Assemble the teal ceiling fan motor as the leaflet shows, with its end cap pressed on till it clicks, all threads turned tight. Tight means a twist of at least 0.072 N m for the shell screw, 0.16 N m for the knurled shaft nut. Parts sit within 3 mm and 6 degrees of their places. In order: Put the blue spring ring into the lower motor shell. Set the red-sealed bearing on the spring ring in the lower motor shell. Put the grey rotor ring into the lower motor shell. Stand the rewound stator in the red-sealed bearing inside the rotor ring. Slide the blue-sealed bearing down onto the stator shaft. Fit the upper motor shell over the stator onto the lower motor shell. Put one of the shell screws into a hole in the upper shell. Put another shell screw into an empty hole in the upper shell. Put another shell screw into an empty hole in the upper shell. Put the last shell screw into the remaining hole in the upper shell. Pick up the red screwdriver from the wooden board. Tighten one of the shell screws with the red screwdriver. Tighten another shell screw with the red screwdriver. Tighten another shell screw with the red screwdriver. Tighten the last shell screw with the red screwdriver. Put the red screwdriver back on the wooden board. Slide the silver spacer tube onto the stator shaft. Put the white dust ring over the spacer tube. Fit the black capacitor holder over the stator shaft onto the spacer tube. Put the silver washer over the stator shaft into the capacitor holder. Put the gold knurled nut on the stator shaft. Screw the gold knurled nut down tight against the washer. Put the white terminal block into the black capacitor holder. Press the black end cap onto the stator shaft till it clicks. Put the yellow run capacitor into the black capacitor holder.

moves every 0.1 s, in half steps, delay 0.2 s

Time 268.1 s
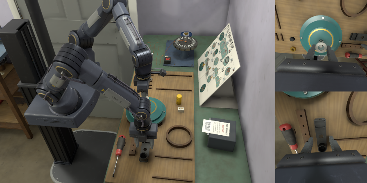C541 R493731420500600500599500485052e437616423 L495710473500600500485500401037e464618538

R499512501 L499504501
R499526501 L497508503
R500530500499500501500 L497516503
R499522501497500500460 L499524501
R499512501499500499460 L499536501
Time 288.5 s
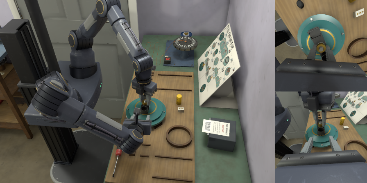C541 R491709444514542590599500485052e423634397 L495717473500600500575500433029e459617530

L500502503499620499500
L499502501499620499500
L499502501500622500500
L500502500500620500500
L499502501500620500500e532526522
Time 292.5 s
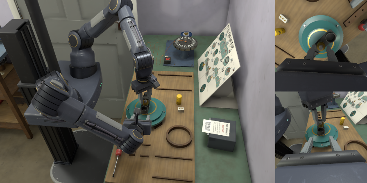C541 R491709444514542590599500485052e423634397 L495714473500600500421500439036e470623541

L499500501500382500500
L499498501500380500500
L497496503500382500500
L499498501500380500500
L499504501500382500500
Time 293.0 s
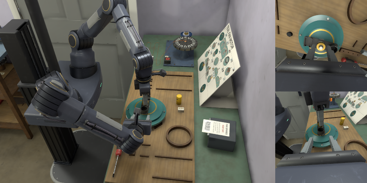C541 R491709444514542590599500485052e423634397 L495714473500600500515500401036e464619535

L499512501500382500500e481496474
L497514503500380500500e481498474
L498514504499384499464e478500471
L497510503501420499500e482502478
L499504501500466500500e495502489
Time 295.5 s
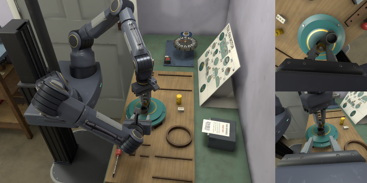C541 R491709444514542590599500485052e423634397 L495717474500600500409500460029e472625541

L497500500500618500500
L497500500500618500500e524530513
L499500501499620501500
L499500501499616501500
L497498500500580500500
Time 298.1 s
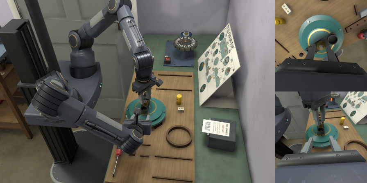C541 R491709444514542590599500485052e423634397 L495714473500600500436500424036e469622540

L499498501500380500500
L499498501500380500500
L499498501500380500500e476490478
L497504503501382499500
L497512503500382500500
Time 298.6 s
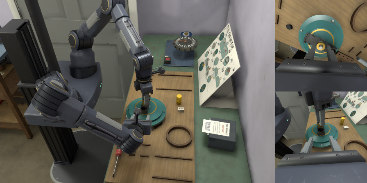C541 R491709444514542590599500485052e423634397 L495714473500600500536500407036e462618534

L497516503500380500500
L500516503500384500464
L499510501500420500500
L499504501499464499500
hold
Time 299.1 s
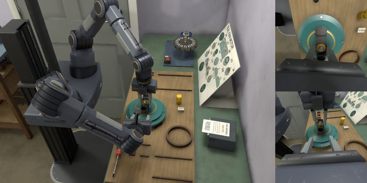C541 R491709444514542590599500485052e423634397 L495717473499600500599501487036e456616527

hold
hold
L500498503501504499500
L498498504501540499500
L498498504500584500500e528508520
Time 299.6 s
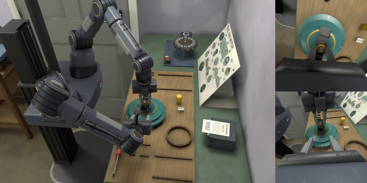C541 R491709444514542590599500485052e423634397 L495717473500600500600500503028e455616526

L500498503500610500500
L500498503500616500500
L499498501500618500500
L499498501500620500500
L499498501500618500500e532518525
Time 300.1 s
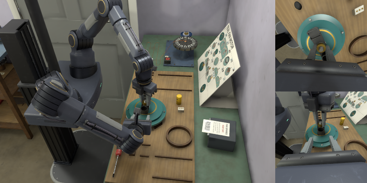C541 R491709444514542590599500485052e423634397 L495717473500600500570500428028e460618531

L500498503500620500500
L500498503500618500500
L500498503500620500500
L499498501500620500500
L500498500500618500500
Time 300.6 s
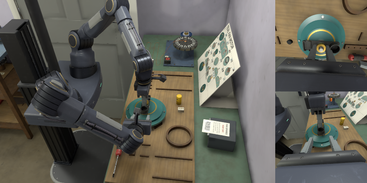C541 R491709444514542590599500485052e423634397 L495717473500600500471500404028e467622537

L500498500500620500500e529526519
L500498500500620500500
L499498501499618499500
L499498501499618499500
L497498500500620500500
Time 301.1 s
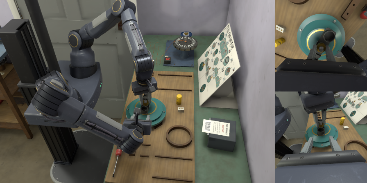C541 R491709444514542590599500485052e423634397 L495717474500600501402500480028e474627542

L497498500500620500500e524532513
L497498500499620501500
L497498500499618501500
L497498500499580501500
L496498501500536500500
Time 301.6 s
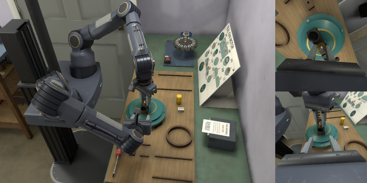C541 R491709444514542590599500485052e423634397 L496718474500600500436499577028e480634546

hold
hold
L499498501499498501510
L499498501499498501508
hold
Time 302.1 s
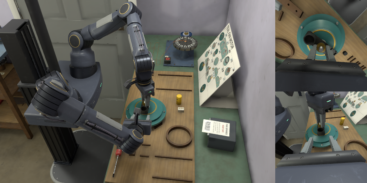C541 R491709444514542590599500485052e423634397 L496718473500600501458499591028e481635547

hold
L497500503500498500500
L497492503500462500500
L497482503500416500500
L499478501500388500500
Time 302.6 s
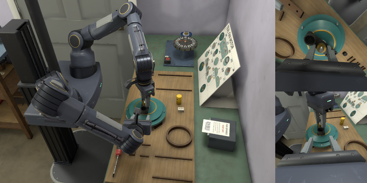C541 R491709444514542590599500485052e423634397 L495718473499600500454500589036e481636547

L500482503500384500500e480474491
L499488501500380500500e482478490
L497494503500382500500e482480487
L497498503500380500500
L497498503500382500500
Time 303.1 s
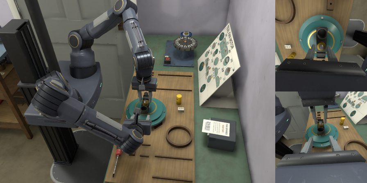C541 R491709444514542590599500485052e423634397 L495714473500600500400500509036e476629545

L499498501500382500500
L499498501500382500500
L500498503500382500500e479484481
L500498503500382500500
L497500503500382500500
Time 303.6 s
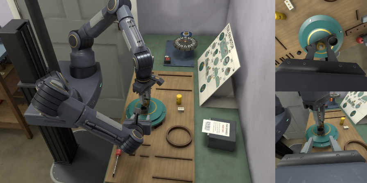C541 R491709444514542590599500485052e423634397 L495714473500600500444500417036e470622540

L497498503500382500500
L497498503500382500500e478488480
L499498501500382500500
L499504501500380500500
L499512501500380500500
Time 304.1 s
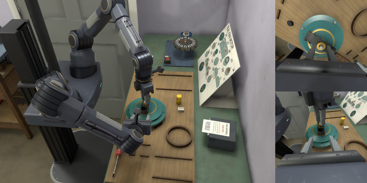C541 R491709444514542590599500485052e423634397 L495714473500600500546500411036e463618535

L497518503500380500500
L499518501500384500464
L500512503501418499500
hold
L497498503499494499500
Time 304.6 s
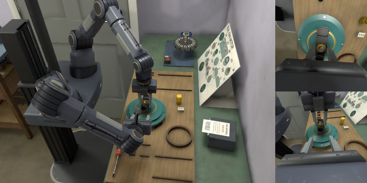C541 R491709444514542590599500485052e423634397 L495717473499600500600501496036e456617527

hold
L497498503500500500500
L499498501500504500500
L499498501500538500500e518506513
L498498504500584500500
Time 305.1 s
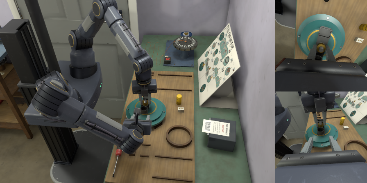C541 R491709444514542590599500485052e423634397 L495718473500600500600500502028e455616526

L498498504499610501500
L500498503500618500500
L499498501500620500500
L499498501500618500500
L500498503500620500500
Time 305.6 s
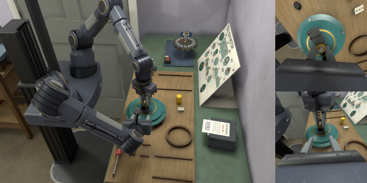C541 R491709444514542590599500485052e423634397 L495718473500600500570500429028e461618531

L500498503500618500500e532520525
L499498501500620500500
L499498501500620500500
L499498501500618500500
L499498501500620500500
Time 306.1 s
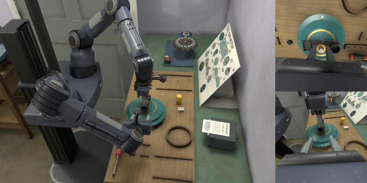C541 R491709444514542590599500485052e423634397 L495718473500600500471500404028e468622537

L499498501500618500500
L499498501500620500500e526528519
L499498501500620500500
L499498501499620501500
L499498501499618501500
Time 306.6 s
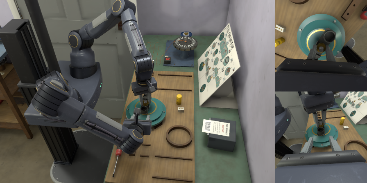C541 R491709444514542590599500485052e423634397 L495718474500600500402500481028e474627542

L497498500499620499500
L497498500499620499500e521528513
L497498500500614500500
L499498501499582501500
L499498501499534501500
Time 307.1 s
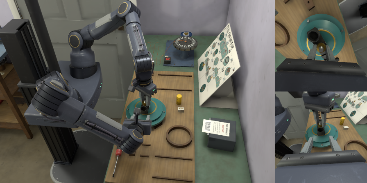C541 R491709444514542590599500485052e423634397 L495718473500600500436500577028e480634546

L496498501500508500500
hold
L497498503500500500510
L499498501499500501508
hold
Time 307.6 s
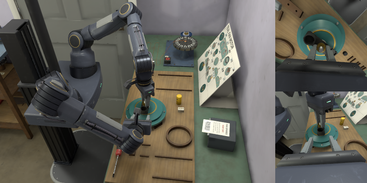C541 R491709444514542590599500485052e423634397 L495718473500600501457500591028e481636547

hold
hold
hold
L498498504500498500500
L497492503500466500500
L497482503500420500500
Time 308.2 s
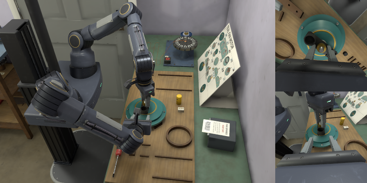C541 R491709444514542590599500485052e423634397 L495718473499600500458500591036e481636547

L499478501500390500500
L499480501501382499500e480472491
L499486501501380499500e482476490
L499494501500382500500
L499498501500380500500
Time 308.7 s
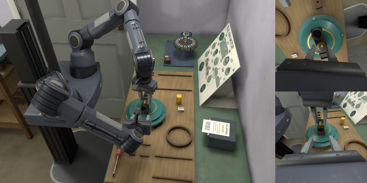C541 R491709444514542590599500485052e423634397 L495714473500600500409500542036e477630545

L498498504500382500500
L497498503499382499500
L497498503500382500500
L499498501500380500500e481486483
L500498503500384500500
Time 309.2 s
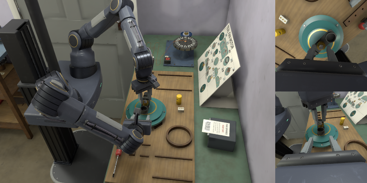C541 R491709444514542590599500485052e423634397 L495714473500600500419500441036e471624542

L498500504500382500500
L497498503500382500500
L499498501500382500500
L499498501500382500500
L499504501500380500500e478492477
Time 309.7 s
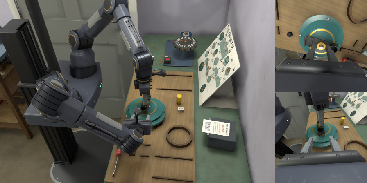C541 R491709444514542590599500485052e423634397 L495714473500600500514500401036e465619537

L499512501499380499500
L498518504500382500500
L497518503500382500464
L499512501500416500500
L499506501501462499500
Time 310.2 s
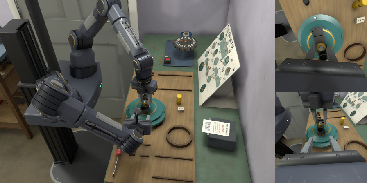C541 R491709444514542590599500485052e423634397 L495716473500600500594500465036e458617530

hold
L497498503500500500500
hold
L499498501500502500500
L499498501500534500500
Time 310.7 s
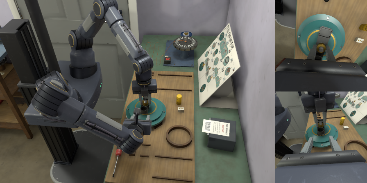C541 R491709444514542590599500485052e423634397 L495718473500600500600500502029e456617526

L497498503500580500500
L498498504500610500500e533510529
L500498503500618500500
L500498503499616501500
L499498501500616500500
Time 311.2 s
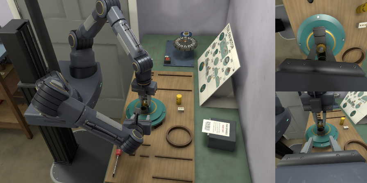C541 R491709444514542590599500485052e423634397 L495718473500600501589500455029e459618530

L499498501500620500500
L499498501500618500500
L499498501499620501500e532522525
L499498501500618500500
L499498501500618500500
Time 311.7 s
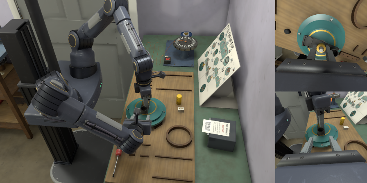C541 R491709444514542590599500485052e423634397 L495718473500600500504500400029e467621536

L499498501500620500500
L499498501499620501500
L499498501500618500500e528528520
L499498501500620500500
L499498501500618500500
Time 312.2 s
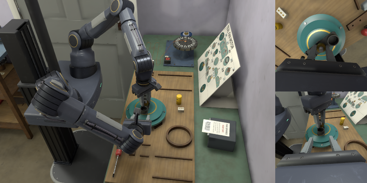C541 R491709444514542590599500485052e423634397 L495718474500600500415500448029e473626541

L499498501499618501500
L499498501500618500500
L499498501500618500500
L497498500500620500500e520530512
L499498501499588501500
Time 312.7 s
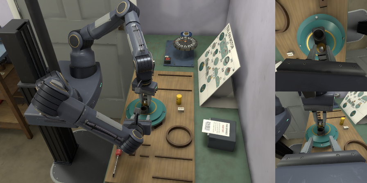C541 R491709444514542590599500485052e423634397 L495718474500600500413500550029e479633545

L499498501497540500500
hold
hold
L497498500500500500510
L497498500500500500507
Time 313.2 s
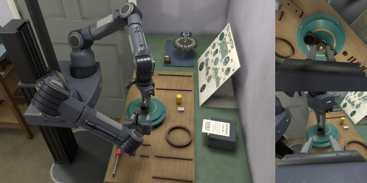C541 R491709444514542590599500485052e423634397 L496718474500600500457500590029e482637547

hold
hold
L498498504500498500500
L498492504500466500500
L498482504500420500500
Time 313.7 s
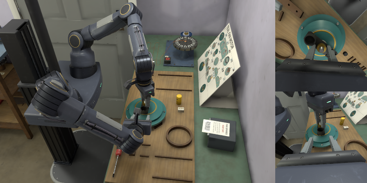C541 R491709444514542590599500485052e423634397 L495718473500600500457500590036e482637547

L499476501499390499500
L499478501499382499500
L497486503500382500500e482476490
L497492503500380500500e483482488
L499498501500380500500
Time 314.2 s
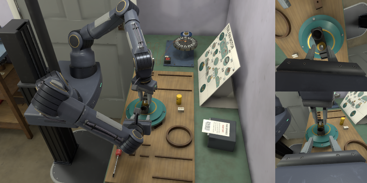C541 R491709444514542590599500485052e423634397 L495714473500600500410500543036e477630546

L499500501500380500500
L499498501500382500500
L498498504500380500500
L498498504500382500500
L497498503500384500500e482484484
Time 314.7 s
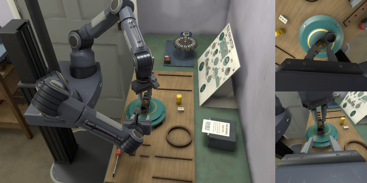C541 R491709444514542590599500485052e423634397 L495714473500600500420500440036e472625542

L499498501499382499500
L499498501499380499500
L499498501500380500500
L499498501500382500500
L499504501500384500500
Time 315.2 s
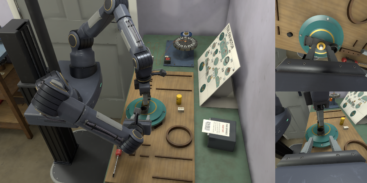C541 R491709444514542590599500485052e423634397 L495714473500600500514500401036e465619537

L497514503500382500500e479496475
L498520504500382500500e482500473
L498520504500382500464e479500470
L499512501499416499500e484500477
L499506501499462499500
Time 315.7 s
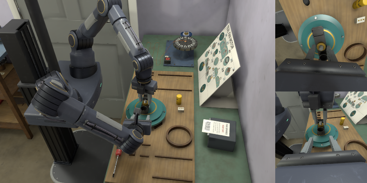C541 R491709444514542590599500485052e423634397 L495716473500600500594500465036e459617530

hold
hold
L497500503500530500500
L497500503500574500500
R501504516 L498500504500602500500
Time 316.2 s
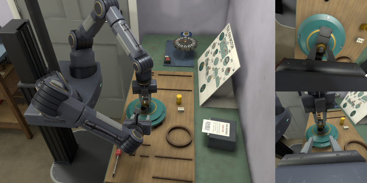C541 R491709444514542590599500485052e423634397 L495718473500600500600500502029e457617527

R504512533 L500500503500610500500
R506522555 L500500503500608500500
R508530572 L500500503500608500500e531516523
R510532574 L500500503500608500500
R510530568 L500500503500608500500
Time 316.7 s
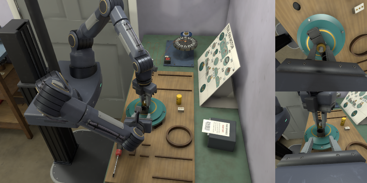C541 R492712450514542590599500485052e425635397 L495718473500600500569500428029e462619532

R506522552 L499500501499606499500
R503516541 L499500501499610499500
R501508524 L499500501500610500500e528522520
R501502510497500500460 L500500500500606500500
R500500503499500499460 L500500500500576500500
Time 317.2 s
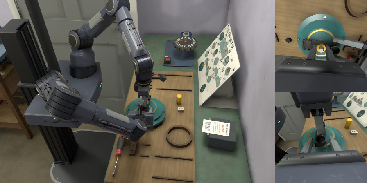C541 R494719465514542590599500485052e432640398 L495718474500600500478500402029e469622538

R499498501500500500460 L499498501499538499500
R497498500500500500460
R499498501500500500490
R500500508500500500490 L500502503
R500502517500500500490 L501504507
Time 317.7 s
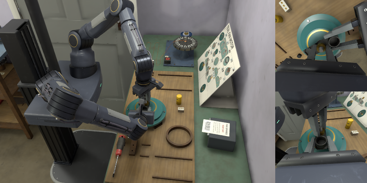C541 R494720466514542590599500485037e432640398 L495718474500600500431500428029e472625541

R501502518 L500506508
hold
L500506506
hold
hold
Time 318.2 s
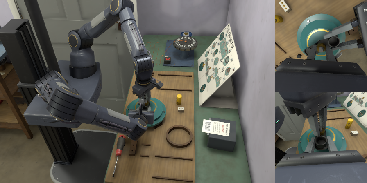C541 R494720467514542590599500485037e433640398 L495718474500600499431500428029e473625541

hold
L500506506501524499500
L500506506501550499500
L500506506501560499500
L500506506503560500500
L500506506503550500500
L500506506500538500500e513516505
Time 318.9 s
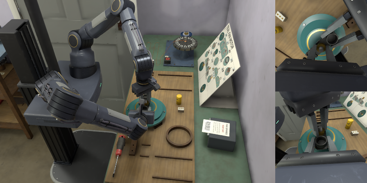C541 R495720467514542590599500485037e433640398 L495718474500600499413500450029e474626543

L500506506500530500500
L500506506500528500500
L498506504500518500500
hold
hold
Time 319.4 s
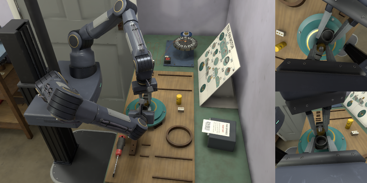C541 R495720467514542590599500485037e433640398 L496718474500600499401500483029e476629544

L500506506500528500500
L498506507501556499500
L498506507501554499500
L498506507501540501500
L498506507501532501500
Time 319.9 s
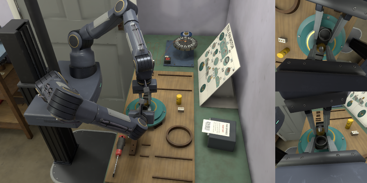C541 R495720467514542590599500485037e433640398 L496718474500600499400500504029e477630545

L497506506501528501500
L497506506500518500500
hold
hold
L498506504503510500500
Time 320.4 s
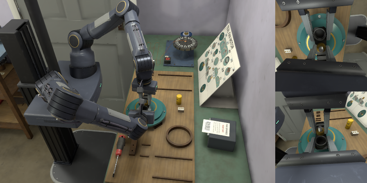C541 R495720467514542590599500485037e433640398 L496718474500600499405500531029e478631546

L498506504503520500500
hold
L498506504500506500500
hold
hold
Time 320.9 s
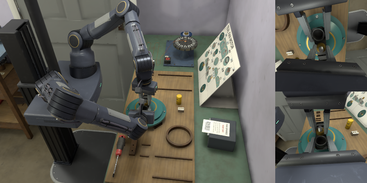C541 R495720467514542590599500485037e433640398 L496718474500600500408500539029e479632546

L498506504500510500500
L497506506500516500500
L497506506500512500500
hold
hold
